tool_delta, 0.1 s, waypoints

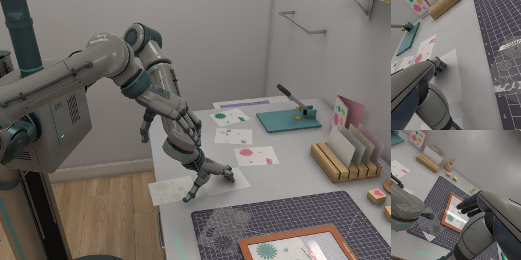R -62 438 690, 0 100 0, 100 0 1, 93, tips 15 -10 122, 21 103 119, 4 105 123, -13 105 119, -28 101 98. L 25 727 834, -10 99 -4, -80 -10 -59, 93, tips 15 37 105, 21 -131 99, 4 -134 102, -12 -132 100, -32 -124 77. Camera 1508, -1 52 85, 100 2 0

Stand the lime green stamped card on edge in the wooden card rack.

R500500499499500499500 L465498502500500502500t500500500i500500500m500501501r500501500l500499500
